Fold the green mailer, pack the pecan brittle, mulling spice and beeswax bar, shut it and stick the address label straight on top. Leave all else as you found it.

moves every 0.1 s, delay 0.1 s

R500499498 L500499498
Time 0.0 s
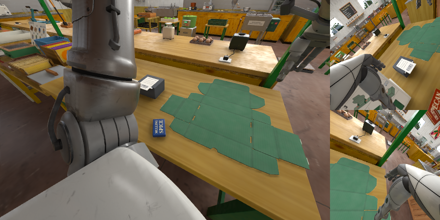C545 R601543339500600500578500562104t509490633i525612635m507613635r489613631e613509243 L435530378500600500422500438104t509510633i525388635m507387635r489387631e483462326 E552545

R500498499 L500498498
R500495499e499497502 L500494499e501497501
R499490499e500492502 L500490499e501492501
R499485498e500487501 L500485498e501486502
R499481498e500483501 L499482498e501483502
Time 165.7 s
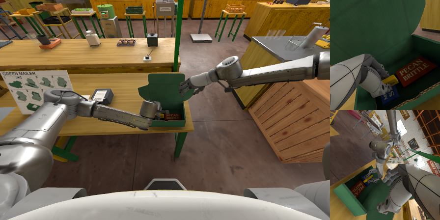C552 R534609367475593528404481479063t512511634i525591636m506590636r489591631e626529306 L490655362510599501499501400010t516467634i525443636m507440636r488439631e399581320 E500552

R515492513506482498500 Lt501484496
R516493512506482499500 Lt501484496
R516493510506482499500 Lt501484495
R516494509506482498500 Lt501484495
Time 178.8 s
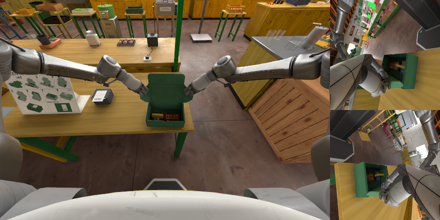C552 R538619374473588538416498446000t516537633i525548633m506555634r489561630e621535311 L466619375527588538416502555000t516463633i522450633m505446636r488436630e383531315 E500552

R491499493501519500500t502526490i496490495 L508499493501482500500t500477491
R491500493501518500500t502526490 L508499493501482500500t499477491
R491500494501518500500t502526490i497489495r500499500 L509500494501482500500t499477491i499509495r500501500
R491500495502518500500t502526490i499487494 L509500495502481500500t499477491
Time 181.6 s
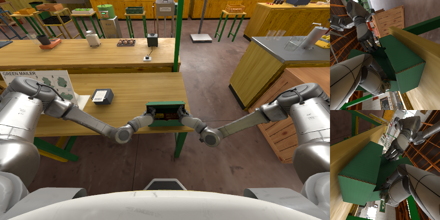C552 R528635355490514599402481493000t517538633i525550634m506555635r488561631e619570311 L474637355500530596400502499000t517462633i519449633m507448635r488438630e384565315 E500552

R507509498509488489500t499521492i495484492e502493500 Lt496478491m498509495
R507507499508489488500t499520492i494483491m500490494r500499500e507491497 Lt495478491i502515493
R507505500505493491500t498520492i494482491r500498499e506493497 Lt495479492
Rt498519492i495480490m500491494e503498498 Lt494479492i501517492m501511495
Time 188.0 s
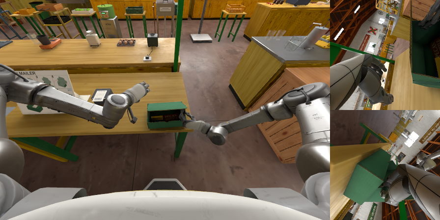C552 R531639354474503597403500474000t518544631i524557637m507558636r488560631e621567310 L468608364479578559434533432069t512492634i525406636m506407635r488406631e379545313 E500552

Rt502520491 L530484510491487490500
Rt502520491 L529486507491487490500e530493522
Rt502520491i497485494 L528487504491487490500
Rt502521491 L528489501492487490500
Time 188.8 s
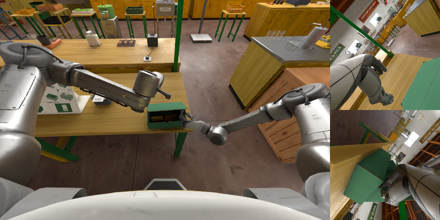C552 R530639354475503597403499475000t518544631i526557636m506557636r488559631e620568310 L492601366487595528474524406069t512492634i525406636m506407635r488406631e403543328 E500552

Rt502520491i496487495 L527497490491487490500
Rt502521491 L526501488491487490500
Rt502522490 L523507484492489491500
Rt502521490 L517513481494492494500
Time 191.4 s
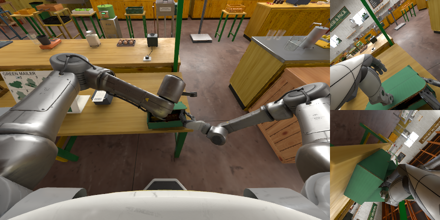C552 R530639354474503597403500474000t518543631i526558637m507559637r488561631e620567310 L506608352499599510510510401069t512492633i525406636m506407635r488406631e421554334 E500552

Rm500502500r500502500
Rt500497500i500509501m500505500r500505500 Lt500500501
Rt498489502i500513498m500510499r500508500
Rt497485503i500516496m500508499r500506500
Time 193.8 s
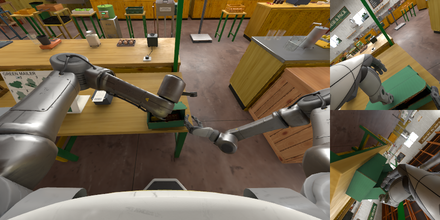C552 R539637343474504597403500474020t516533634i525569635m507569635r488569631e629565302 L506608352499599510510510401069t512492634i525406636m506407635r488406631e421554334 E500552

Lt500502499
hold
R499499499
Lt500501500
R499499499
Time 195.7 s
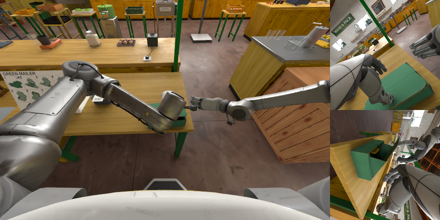C552 R552622367493554584400495495069t512508634i525593635m507593635r488594631e632532299 L506616346498598519509519402068t512491634i525406636m506407635r488406631e425563333 E500552

R479493517482506498500e478486522 L500515489504500501500
R476494515483506499500e475487524 L500515490504500501500t500503500
R473495514483506499500e471487526 L500515491504500500500
R471497513483505499500e469490526 L499516492504500500500
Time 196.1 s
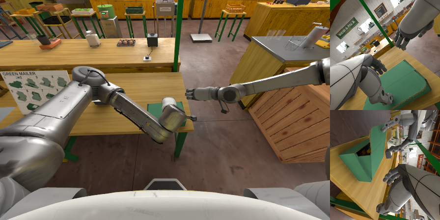C552 R544621374501574567400497505069t512508634i525593635m507593635r488594631e622525308 L507623342497597525509525404069t512491634i525406636m506407635r488406631e429568333 E500552

R470498513483505499500 L499516492504500500500
R472500514483506499500 L499517493504500500500e507511498
R474501513482505499500 L500516494504500500500e507509498
R475502512482505499500 L500516494504500501500
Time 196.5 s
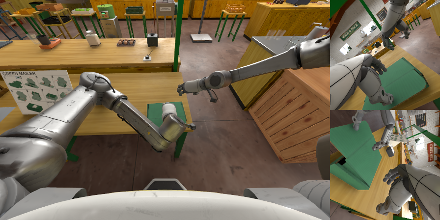C552 R533621379507589546401501513069t512508634i525593635m507593635r488594631e610524317 L507630339497595531509531405069t512492634i525406636m506407635r488406631e432573332 E500552

R477504512483505499500 L500517494504500501500t500503501
R478506512483505499500 L500516494503500500500
R479508512483505499500 L499510496502500500500
R480509512483505499500
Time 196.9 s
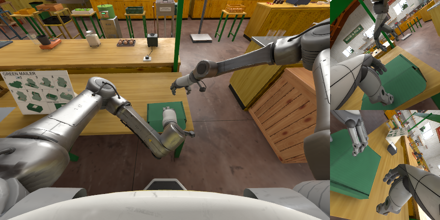C552 R525624383510597524402506518069t512508634i525593635m507593635r488594631e602528323 L507636338497594535509535407071t511494634i525406636m506407635r488406631e434577331 E500552

R482512511483504499500 Lt500499500
R482516509483504499500 Lt500498500
R481523505485504499500 Lt501497500
R482529500487504499500
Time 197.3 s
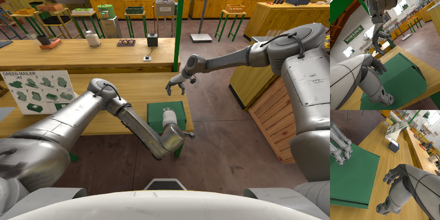C552 R517630387512599495403513522069t512508634i525593635m507593635r488594631e586540331 L507637337496594535509535407072t511494634i525406636m506407635r488406631e434578330 E500552

R487528496492502499500 L499501500t500497499
R493522495
R497512496
hold
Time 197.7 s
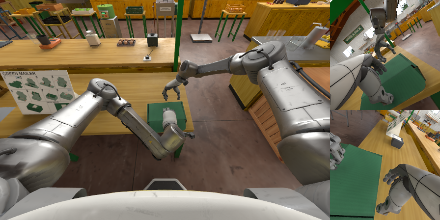C552 R512641385513598484404517523069t512508634i525593635m507593635r488594631e580548333 L508637337496594535509535407068t512490633i525406636m506407635r488406631e434578330 E500552

R500499498500500500500 Lt500501500
hold
Lt500502501
L499500500500500500500
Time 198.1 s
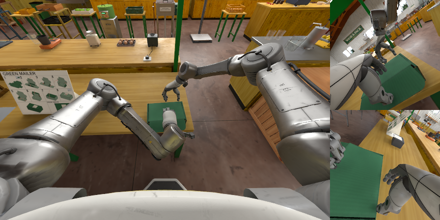C552 R512641385513598484404517523069t512508634i525593635m507593635r488594631e580548333 L508637337496594535508535407068t512491634i525406636m506407635r488406631e434578330 E500552

R500501497 L499501501497500499500
R500504495 L499503502493500499500t500501500
R500505494 L499504502490500499500t500501500e489494501
R500505494 L499504502489500499500t500503500e489493501
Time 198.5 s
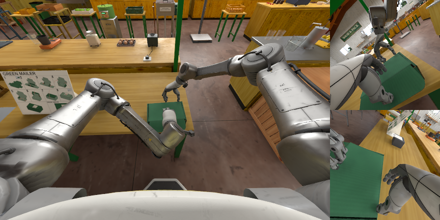C552 R512642384513598484404517523069t512508634i525593635m507593635r488594631e581548333 L508638338497596527509527404067t512489634i525406636m506407635r488406631e432577331 E500552

R500505495t500501500 L499503502489500499500e488493501
R500504496500501500500 L499503502490500499500t499505500
L499504501490500499500
Ri500501500 L499504501491500499500
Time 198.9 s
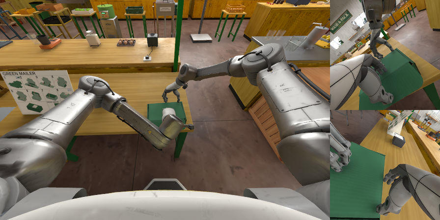C552 R512643383514598484404517524070t511507634i525593635m507593635r488594631e581548333 L508639338499599512509512401069t512492634i525406636m506407635r488406631e427574331 E500552

R500503497 L499503501494500499500m500499501
Rt500502500 Lt500498500m500500501
Ri500501501 Lt500492500i500503500m500502501
Rt500503500 Lt501488500i500505500m500503501
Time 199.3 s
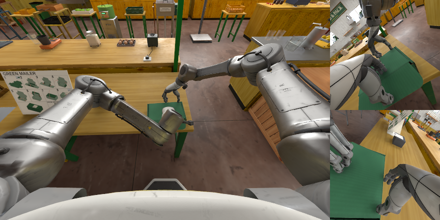C552 R512643383514598484404517523070t511507634i525594635m507593635r488594631e581548333 L507639339499600507509507401070t512492634i525406636m506407634r488406631e426574331 E500552

L500503499t500488500
R500500499500498498500 L499498499501500500500t500492500i500505500m500502501
R499497501499497495500t501504500 L499492500503500500500t499498500i500503500m500501501
R497494503499497494500 L499486501505500500500t499501500i500499500
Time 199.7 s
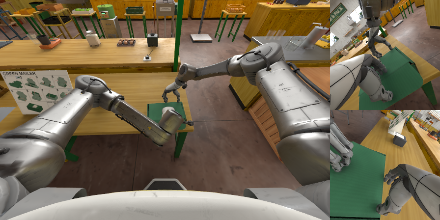C552 R512643383518597484404521521068t512509634i525594636m507593635r488594631e578547334 L507637339499600509509509401059t513485634i525411636m506409635r488406631e426573331 E500552

R497490504499497494500t500499500i501499499 L499481501505500500500t499507499i500496500m500498500r500501500e503488503
R497490504499497494500i500499499 L500480502t499509499i500496500m500498500r501500500
R499492503 L500486501t499508499
Lt499504500
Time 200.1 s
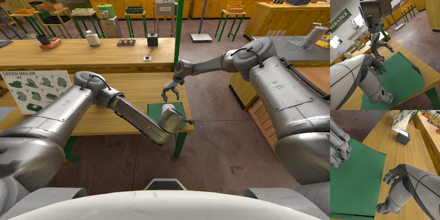C552 R512640385525595483406528517068t512509634i525593635m507593635r488594631e572545335 L507631340499599513509513401070t512493634i525407636m506407635r489406631e427570332 E500552

Lt500499500
L500499499r499500500
R500498499 L500497500
R499496500500499499500 L500493501
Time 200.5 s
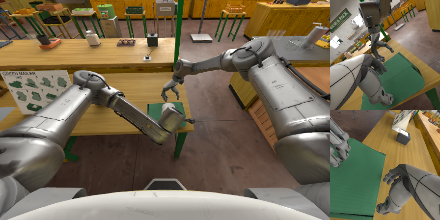C552 R512640385525595483406528517068t512509634i525593635m507593635r488594631e572545334 L507630340499599513509513401070t512492634i525407636m506407635r488406631e426569332 E500552

R499494502500499498500 L500487503
R498492504500498497500 L500481505
R498493504 L499478507
L499478508
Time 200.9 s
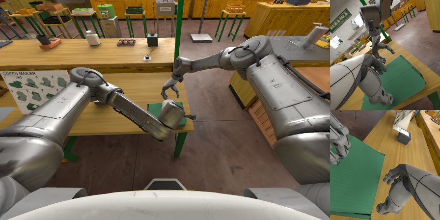C552 R511638387528594483406531515068t512509634i525593635m507593635r488594631e569544335 L507624342499599513509513401070t512492634i525407636m506407635r488406631e426565332 E500552

R501499499500500499500 L499479509499500500500e496483502
L499479509e496481502
L499480509499500500500
L499481510499500500500
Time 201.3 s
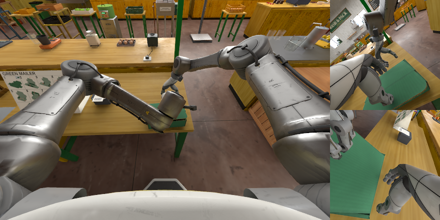C552 R512637387529594483406532515068t512509634i525593635m507593635r488594631e569543335 L507615346499599512509512401070t512492634i525407636m506407635r488406631e424558333 E500552

L499483511
L499483511499500500500
L499487507
hold
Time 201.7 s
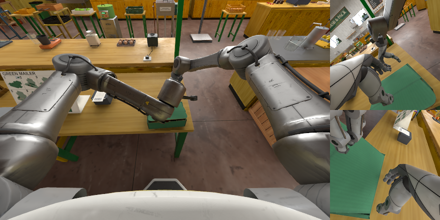C552 R512637387529594483406532515068t512509634i525593635m507593635r488594631e569543335 L507609351499599510509510401070t512492634i525407636m506407635r488406631e422554333 E500552

hold
L500499499
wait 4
R501499499
hold
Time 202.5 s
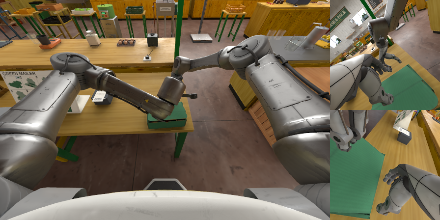C552 R512637387529594483406532515068t512509634i525593635m507593635r488594631e569543335 L506609351499599510509511401070t512492634i525407636m506407635r488406631e422554333 E500552

hold
hold
R515491500500500503500t500503500i500497500m500498500r500497500
R530484502500501506500t501506500i500493500m500494500r500494500
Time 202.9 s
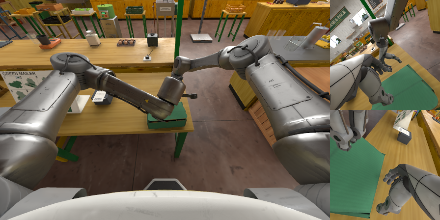C552 R514636387528595483406531515067t512509634i525593635m507593635r488594631e572543334 L507609351499599510509510401070t512492634i525407636m506407635r488406631e422554333 E500552

R534483499499502511500t501509500i500490500m500491500r500491500
R527487492499502516500t502510500i500490500m500490500r500490500
R518492487499502519500t502510500i500490500m500489500r500489500
R510495485499503519500t502509500i500491500m500490500r500490500
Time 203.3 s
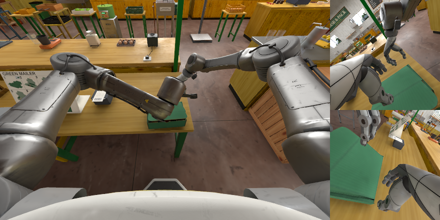C552 R524631386508598482402511517043t514521634i525580635m507580635r488581631e591544330 L506609351499599510509511401070t512492634i525407636m506407635r488406631e421554333 E500552

R505498484499503519500t501503500i500496500m500495500r500495500
R504498484499503519500t500502500i500497500m500497500r500497500
R506498483499503519500t500502500
R507498483499503519500t500499500i500501500
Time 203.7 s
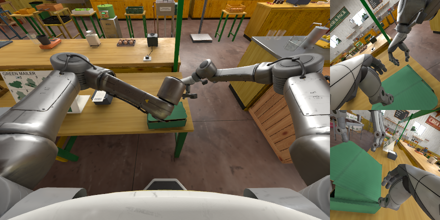C552 R525630380484597481403488521033t514525634i525575635m507574635r488575631e603551324 L506609351499599510509510401070t512492634i525407636m506407635r488406631e422554333 E500552

R508498482499502519500t500507499i500496499m500497499
R508497482499502519500t500501500i500499500m499500500
R509496482499503519500t500501500m500499500
R510496482498503520500t500508499i500497500m500498500
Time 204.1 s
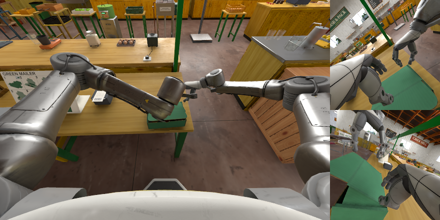C552 R528628373456588482412461525029t515528634i525573635m506573635r488575631e618566312 L506609351499599510509510401070t512492634i525407636m506407635r488406631e421554333 E500552

R512495482498502520500t500500501i500501500m500501500
R513496482499502519500
R514496482499503519500
R516498482499503519500t500498500
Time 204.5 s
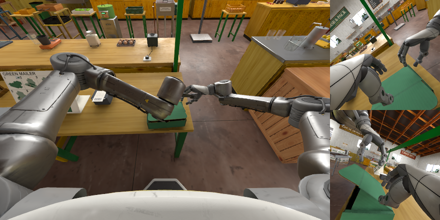C552 R533626366433573483426439529029t515529635i525574635m506574635r488575631e626577301 L506609351499599510509510401070t512492634i525407636m506407635r488406631e421554334 E500552

R518498482499502520500
R520499482499502520500
R521500482499502519500
R519501483499502519500
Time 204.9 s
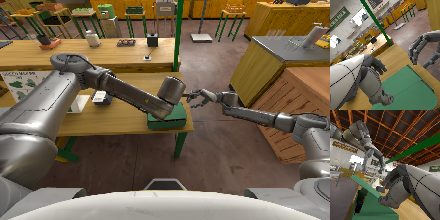C552 R541624359416552485446422532030t515528634i525574635m506574635r488575631e630587290 L506609351499599510509510401070t512492634i525407636m506407635r488406631e421554334 E500552

R509500484499502516500
R499500486499502513500
R495500491499501508500
hold
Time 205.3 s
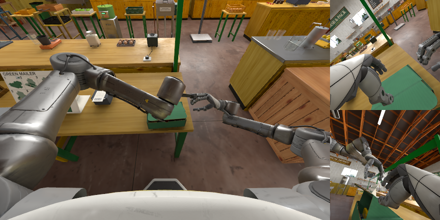C552 R543624355407535487463414534030t515528634i525574635m506574635r488575631e630595284 L506609351499599510509511401070t512492634i525407636m506407635r488406631e421554334 E500552

hold
hold
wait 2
R497498499
hold
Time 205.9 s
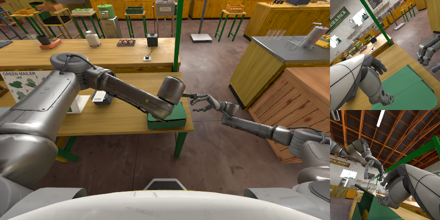C552 R543624354407535487463413534030t515528634i525574635m506574635r488575631e630595284 L506609351499599510509511401070t512492634i525407636m506407635r488406631e421554334 E500552

hold
hold
B499499500
B493493505
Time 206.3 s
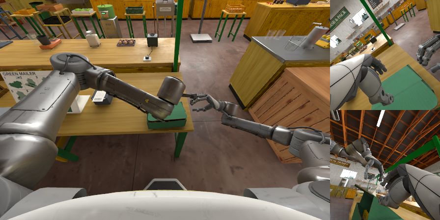C552 R542624355407535487463414534030t515528634i525574635m506574635r488575631e630595284 L506609351499599510509510401070t512492634i525407636m506407635r488406631e421554334 E500552

R499499498 B483483513
B473472520
B467465524
B466464525
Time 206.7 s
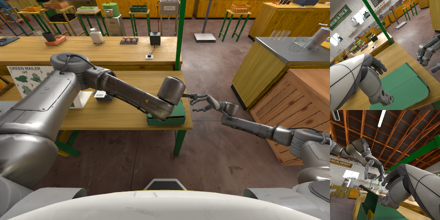C552 R543624354407535487463414534030t515528634i525574635m506574635r488575631e631595283 L507609350499599510509510401070t512492634i525407636m506407635r488406631e422554333 E500551

B471470521
B481481513
hold
hold
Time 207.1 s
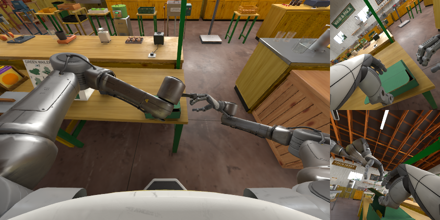C552 R541624356407534487463413534030t515528634i525574635m506574635r488575631e628596286 L505609352499599511509511401070t512492634i525407636m506407635r488406631e419554335 E500552

hold
hold
hold
hold
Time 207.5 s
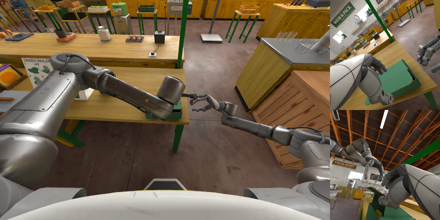C552 R542624354407535487463414534030t515528634i525574635m506574635r488575631e630595283 L506609351499599510509510401070t512492634i525407636m506407635r488406631e422554333 E500551

hold
hold
R498499500 L481501493
L464503486501501500500
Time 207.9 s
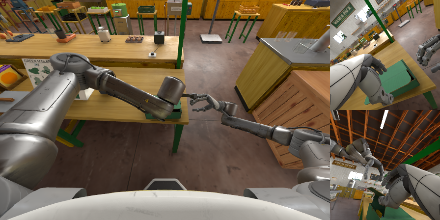C552 R542624354407535487463414534030t515528634i525574635m506574635r488575631e629595284 L504609350499599510509510401069t512492634i525407636m506407635r488406631e419554333 E500552

L453507487502501500500e454504486
R495498498 L451512493502502500500e451503482
R481499500 L452516501503502500500e449505478
R466500502499499500500 L454518506503503500500e448506474
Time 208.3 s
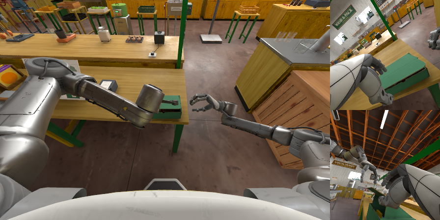C552 R540624355407535487463414534030t515528634i525574635m506574635r488575631e629596285 L485613348500599514506514401069t512492634i525407636m506407635r488406631e399556326 E500552

R463500502 L454518510503505499500e450502470
R469499501 L453517511503506499500
R477499499 L454517503504508499500
R482499498 L458518490504510498500
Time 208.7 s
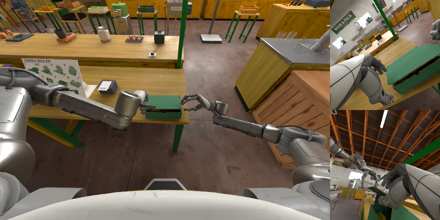C552 R527624355407535486463414534030t515528634i525574635m506574635r488575631e624599288 L467621352502598519498519402070t512492634i525407636m506407635r488406631e378557312 E500552

R484499498 L467520475504511498500e459508457
R484498499 L478523466504510498500e469510464
R490499500 L491528472503507498500
L501530483501504499500
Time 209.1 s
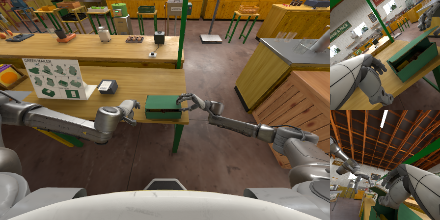C552 R521624356407535486462414534030t515528634i525574635m506574635r488575631e622601290 L457631341507597523485524404070t512492634i525407636m506407635r488406631e366562298 E500552

L504520493
R501499499 L503507498
hold
hold
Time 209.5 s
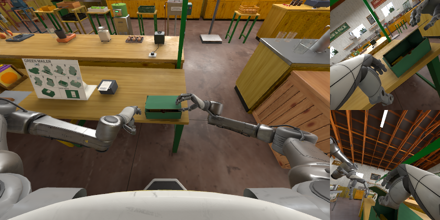C552 R521624355407535486463414534030t515528634i525574635m506574635r488575631e621601289 L458636340508597523484524404070t512492634i525407636m506407635r488406631e366566297 E500552

hold
hold
R501500500
R502500500
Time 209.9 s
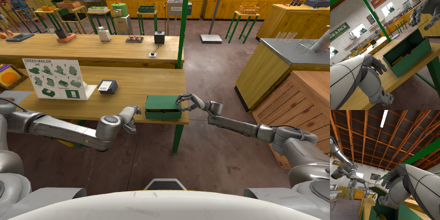C552 R521624356407535486463414534030t515528634i525574635m506574635r488575631e622601290 L458636340508597523484524404070t512492634i525407636m506407635r488406631e366566297 E500552

hold
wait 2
Rt501504500i500498500m500497500r500497500
Rt501505500i500496500m500495500r500495500
Rt501505500m500495500r500495500
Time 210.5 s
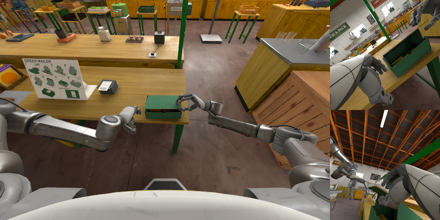C552 R522625356407535486463414534027t515530634i525573635m506572635r488573631e622601290 L458636340508597523484524404070t512492634i525407636m506407635r488406631e366566297 E500552

Rt501504500i500496500m500495500r500495500
Rt501504500i500496500m500495500r500495500
Rt501504500i500496500m500495500r500495500
Rt501504500i500496500m500495500r500495500
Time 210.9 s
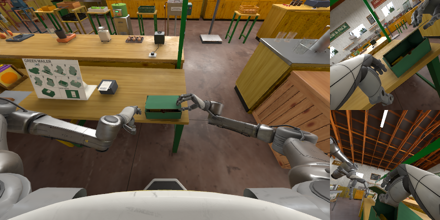C552 R522625356407535486463414534015t516535634i525568635m506566635r488566631e622601290 L458636340508597523484524404070t512492634i525407636m506407635r488406631e366566297 E500552

Rt501504500i500496500m500495500r500495500
Rt501504500i500496500m500495500r500495500
Rt501504500i500496500m500495500r500495500
Rt501504500i500496500m500500499r500495500
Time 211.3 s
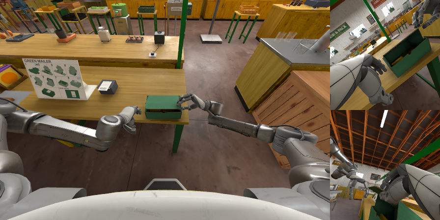C552 R522625356407535486463414534005t517540634i525563635m506560636r488560631e622601290 L458636340508597523484524404070t512492634i525407636m506407635r488406631e366566297 E500552

Rt500499500i500496500m500501499
Ri500495500r500500499
Ri500497500
Rt501507498i500499499m500499500r500499499
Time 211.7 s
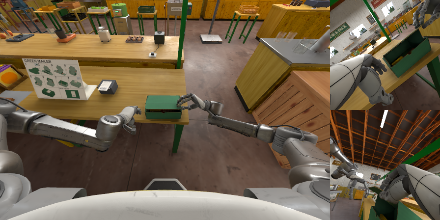C552 R522624356407535486463414534004t517539635i525558636m506561635r488558631e622601290 L458636340508597523484524404070t512492634i525407636m506407635r488406631e366566297 E500552

Rt501512497i499498498m500498499r500499500
Rt502514496i499496498m500497499
Rt501511497i499494498r500498499
Rt501510497
